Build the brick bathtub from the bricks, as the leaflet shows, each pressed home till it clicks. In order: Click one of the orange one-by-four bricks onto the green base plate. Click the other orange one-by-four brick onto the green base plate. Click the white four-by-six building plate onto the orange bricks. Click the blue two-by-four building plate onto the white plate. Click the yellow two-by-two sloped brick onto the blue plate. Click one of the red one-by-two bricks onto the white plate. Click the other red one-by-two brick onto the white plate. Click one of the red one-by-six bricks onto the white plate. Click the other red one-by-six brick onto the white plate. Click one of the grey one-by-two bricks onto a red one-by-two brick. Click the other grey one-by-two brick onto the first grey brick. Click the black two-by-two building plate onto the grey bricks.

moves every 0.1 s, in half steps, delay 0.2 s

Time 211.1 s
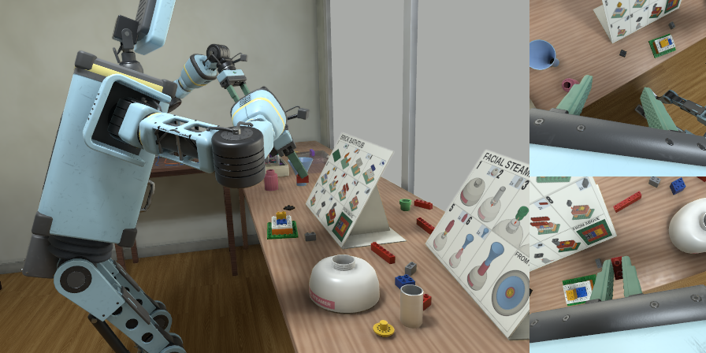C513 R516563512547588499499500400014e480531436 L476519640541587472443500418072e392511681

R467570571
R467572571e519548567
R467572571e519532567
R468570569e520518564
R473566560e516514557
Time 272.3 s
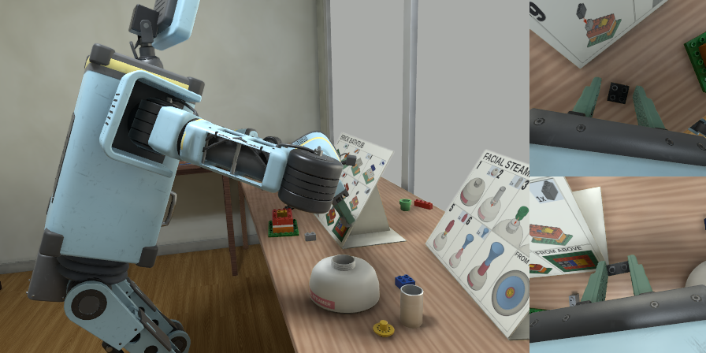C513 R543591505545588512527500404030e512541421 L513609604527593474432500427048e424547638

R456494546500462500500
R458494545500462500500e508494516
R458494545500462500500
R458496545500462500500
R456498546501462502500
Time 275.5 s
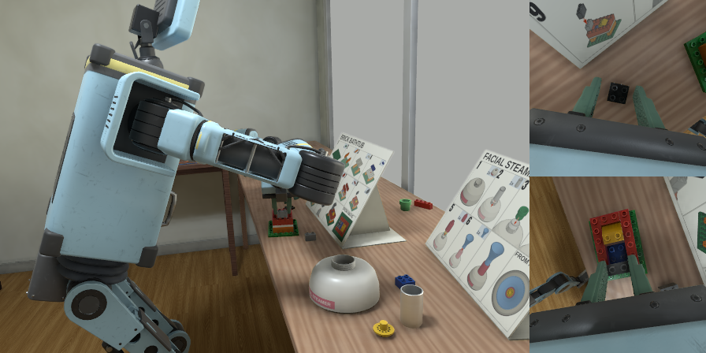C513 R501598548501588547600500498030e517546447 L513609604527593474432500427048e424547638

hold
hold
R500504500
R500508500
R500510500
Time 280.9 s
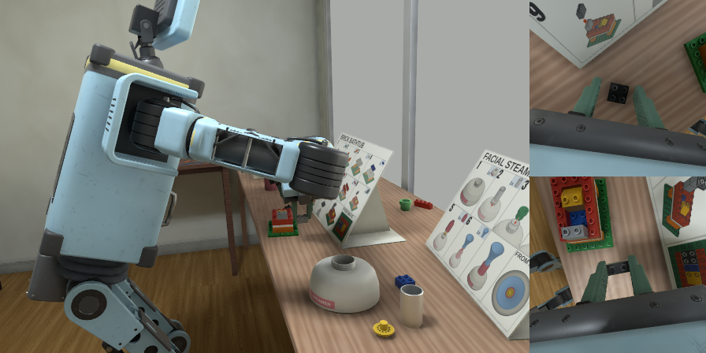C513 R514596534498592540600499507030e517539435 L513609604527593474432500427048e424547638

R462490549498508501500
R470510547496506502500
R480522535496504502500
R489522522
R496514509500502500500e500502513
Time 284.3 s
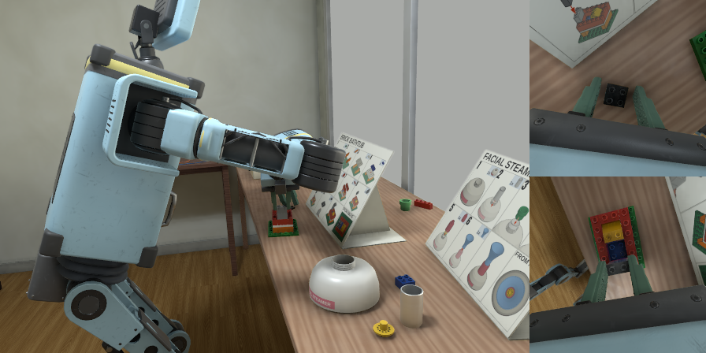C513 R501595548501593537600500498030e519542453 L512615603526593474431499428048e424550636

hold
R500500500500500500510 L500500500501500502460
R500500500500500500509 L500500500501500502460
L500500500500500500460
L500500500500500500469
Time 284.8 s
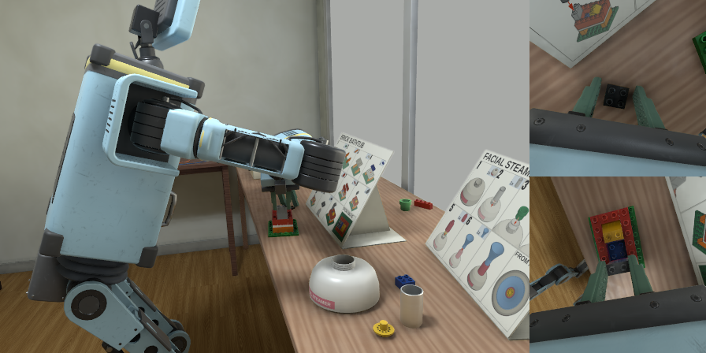C513 R501595548501593537600500498040e519542453 L512615603526593475431499428035e424550636

R500496500 L499496498
R500482500 L499480494
R501470497 L497460486500504500500
R503466489 L494442467499514498500
R510468477501502502500 L490434447500526500500e513470504
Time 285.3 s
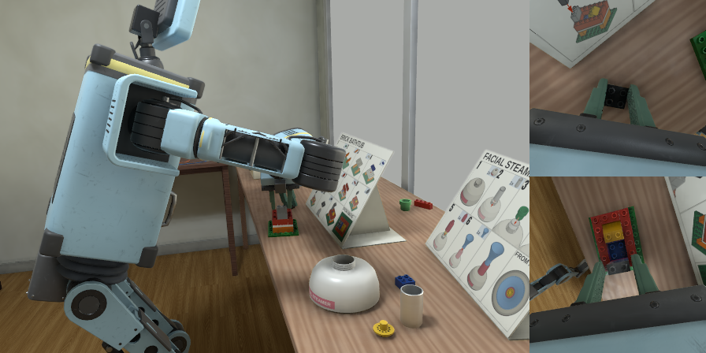C513 R501592548501593537600500498039e520540453 L512612602526593474431499428031e424548637

R522478455504502503500 L487434428500534500500e522470500
R531492434505502502500 L485438415500538500500
R536506418504504500500 L483446407498538501500
R539512412504504500500e475488396 L484448405498538501500
R541522411504504500500e468486400 L480458402500538500500
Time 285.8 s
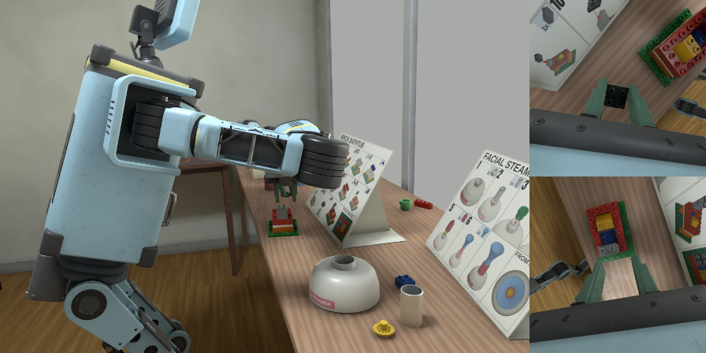C513 R506587537500592540600501497039e518537436 L509595585518593468414500450031e430542636

R542526412502504499500 L481462399500538500500
R536524422502504499500 L481472399500536500500
R531522434 L480482402500536500500
R524516451499502498500 L482498414498532501500
R516512467499502498500 L486512430498526501500
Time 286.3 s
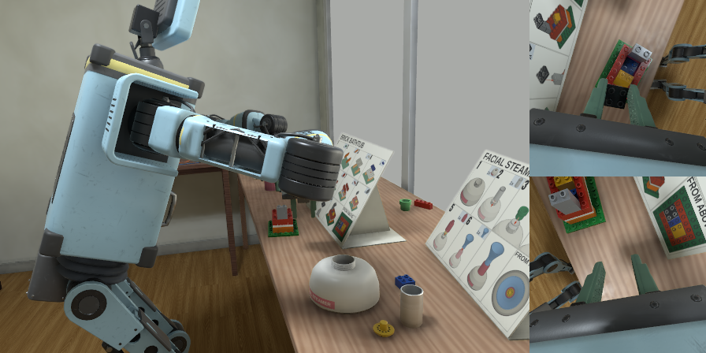C513 R517593514503591542600501493039e509534412 L503585558506593464401500483031e443540627

R510506484 L492524455500516500500
L495526478499510498500
R500500500 L499518494
hold
hold
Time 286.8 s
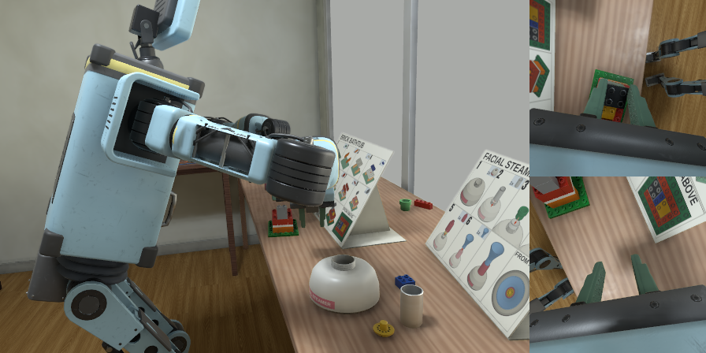C513 R520595508504591542600500492039e506533409 L500589544500593463400500501031e447542620

hold
L501502502501502502500
L502504504503506501500
L502506504
L501506502
L500506500
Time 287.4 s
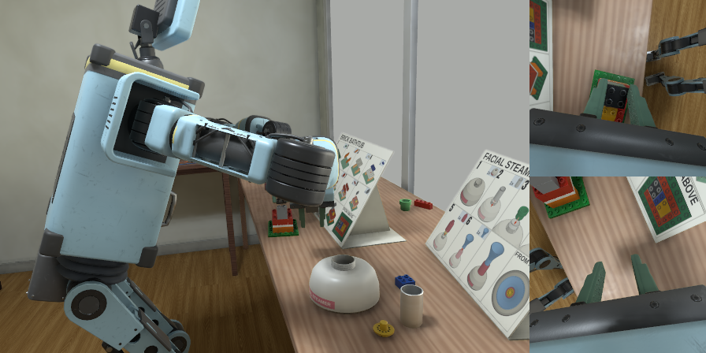C513 R520595508504591542600500492039e506533409 L501590544498593464400500504031e448543620

L500504500
hold
L500502500
hold
hold
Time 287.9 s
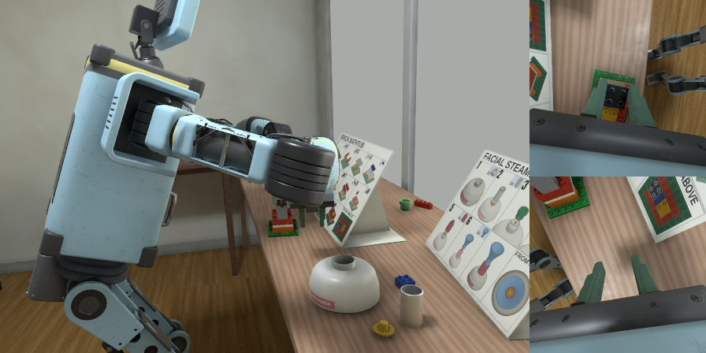C513 R520595508504591542600500492039e506533409 L501591544498593464400500504031e447543620

L500504500
L500508500
L500510500
L500510500
L500512500
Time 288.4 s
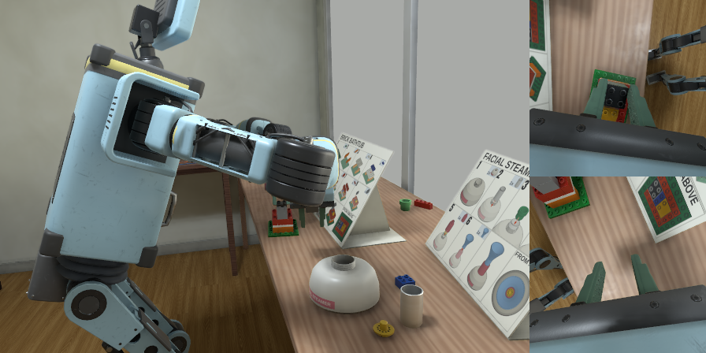C513 R520595508504591542600500492039e506533409 L501592544498593464400500504031e447544620

L500512500
hold
hold
L500506500
L500500500502500499510
L500498500502500499509
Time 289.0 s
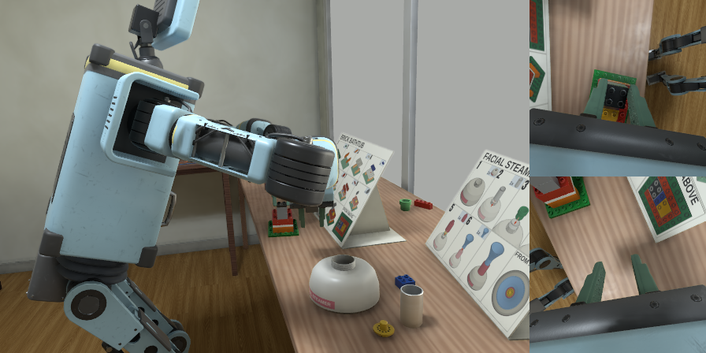C513 R520595508504591542600500492039e506533409 L501593544498593463400500504031e447544619

hold
hold
L500498500
L500484500
L498468501
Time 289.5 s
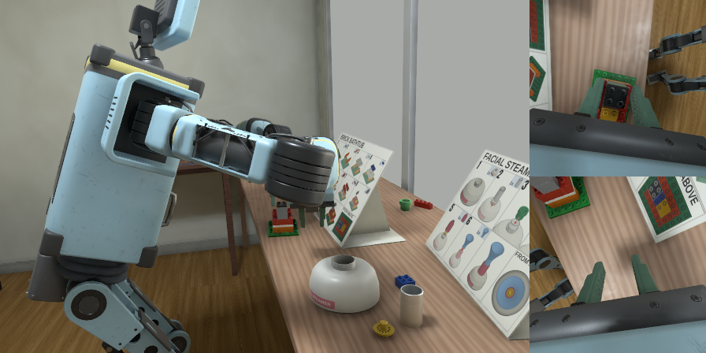C513 R520595508504591542600500492039e506533409 L501593544499593464400500504040e447544619

L489456510497498499500
L481448519496498497540
L466442529
L456440537
L455446539
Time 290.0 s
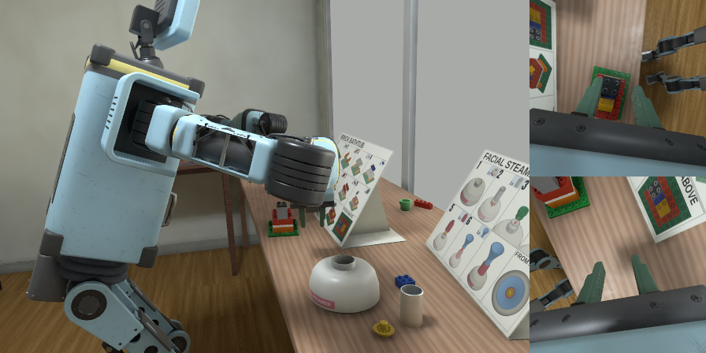C513 R520595508504591542600500492039e506533409 L497580548500593463400502503058e444539625

L461458534501502502500
L471468526502502504500
L478476518
L489488508
hold
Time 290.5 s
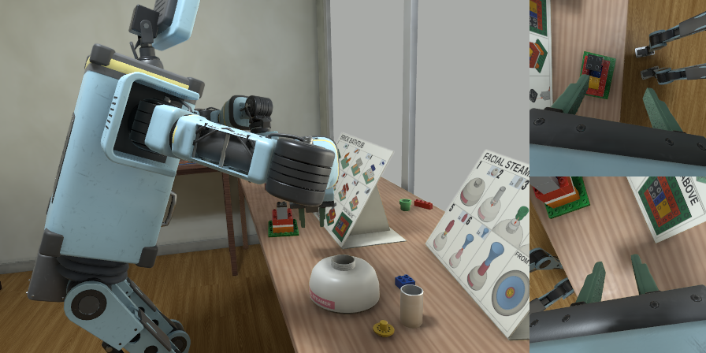C513 R520595508504591542600500492039e506533409 L488570556499593463400500503080e438534633

L500500500
hold
hold
hold
hold
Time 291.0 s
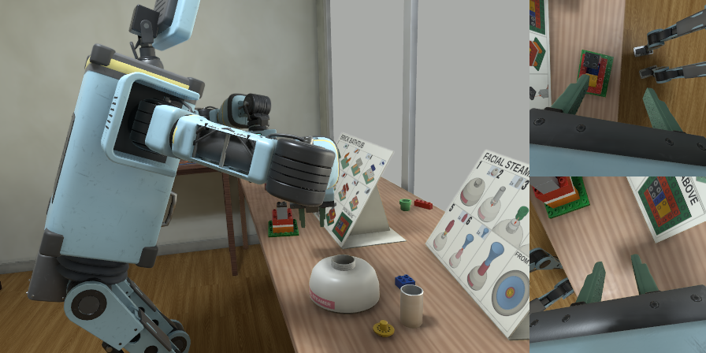C513 R520595508504591542600500492039e506533409 L487569557499593463400500504080e437533634

hold
hold
hold
hold
hold
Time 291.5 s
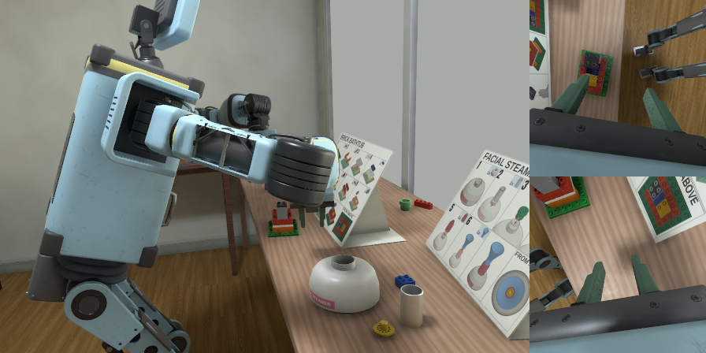C513 R520595508504591542600500492039e506533409 L487569557499593463400500504080e437533634

done
